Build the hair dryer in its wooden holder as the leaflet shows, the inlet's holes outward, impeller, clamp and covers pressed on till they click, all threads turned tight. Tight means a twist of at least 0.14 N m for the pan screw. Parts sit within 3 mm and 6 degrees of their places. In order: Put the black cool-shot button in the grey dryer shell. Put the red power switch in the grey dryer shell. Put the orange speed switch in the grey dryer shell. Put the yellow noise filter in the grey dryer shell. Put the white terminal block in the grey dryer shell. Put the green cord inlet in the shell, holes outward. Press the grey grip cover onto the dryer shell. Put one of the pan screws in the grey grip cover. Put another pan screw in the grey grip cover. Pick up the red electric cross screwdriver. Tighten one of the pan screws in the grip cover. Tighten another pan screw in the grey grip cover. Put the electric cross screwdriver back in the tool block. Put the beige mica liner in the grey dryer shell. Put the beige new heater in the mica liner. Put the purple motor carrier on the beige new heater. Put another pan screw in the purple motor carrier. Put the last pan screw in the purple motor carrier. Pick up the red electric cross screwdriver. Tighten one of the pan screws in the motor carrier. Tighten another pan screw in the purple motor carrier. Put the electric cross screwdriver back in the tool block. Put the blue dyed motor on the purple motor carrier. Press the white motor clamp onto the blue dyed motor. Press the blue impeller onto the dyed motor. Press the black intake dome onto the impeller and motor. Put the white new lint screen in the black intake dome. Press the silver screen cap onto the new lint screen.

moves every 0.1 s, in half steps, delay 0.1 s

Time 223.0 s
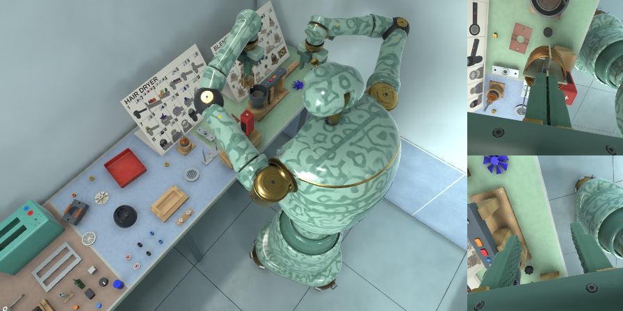C559 R570749496501600500573500432058e642702499 L510726475500600499576500435001e476692412

L510600515502504501500
L503582504
L500550500
L501522498
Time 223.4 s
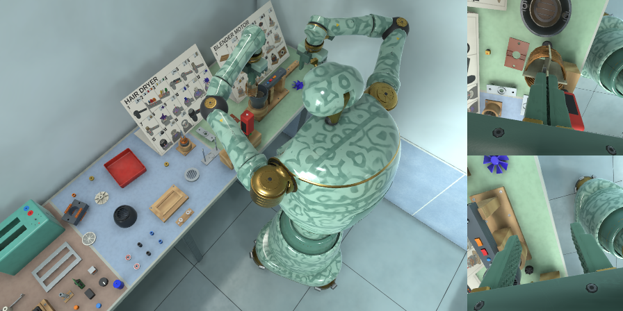C559 R570749496501600500573500432058e642702499 L513745479500600499574500433001e479707417

hold
hold
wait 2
B501500501
hold
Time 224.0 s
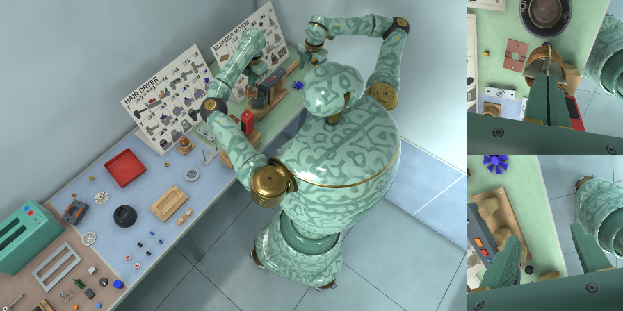C559 R570749496500600500573500432058e642702499 L513746478500600500575500433001e478709417

hold
hold
hold
L509502512
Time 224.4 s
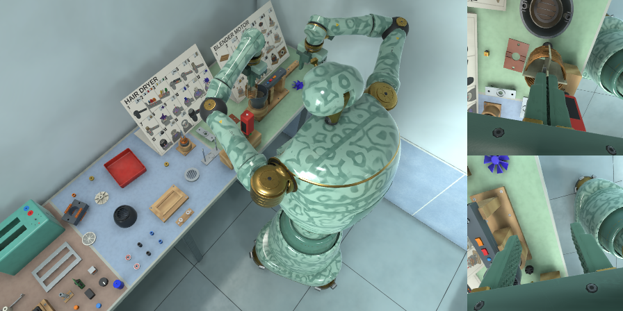C559 R569749497500600500574500432058e641702499 L512746479500600500575500433001e478709417

L518506529
L525508537
L524508539
L522510538
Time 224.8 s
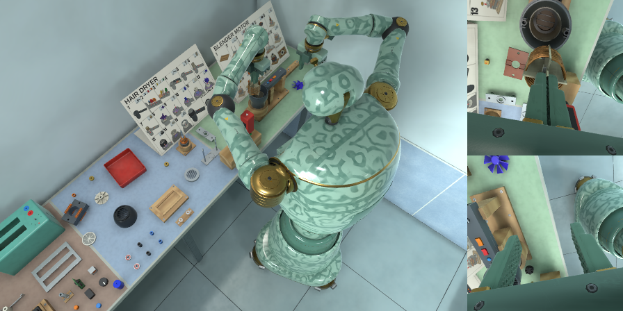C559 R569749497500600500574500432058e641702499 L516748485500600499575500433001e484710421

L523512536
L520518530
L515522522
L508514511
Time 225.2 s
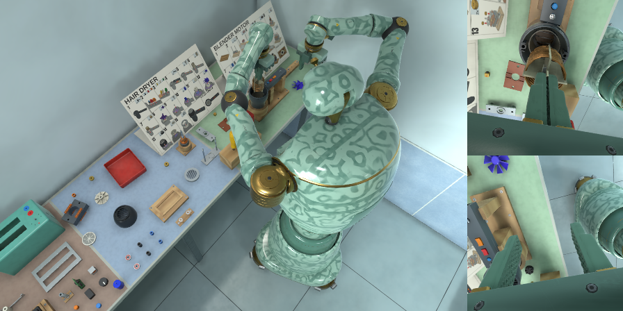C559 R569749497500600500574500432058e641702499 L520751492500600499575500433001e495711425

L503504504
hold
hold
L500514500
L500532500
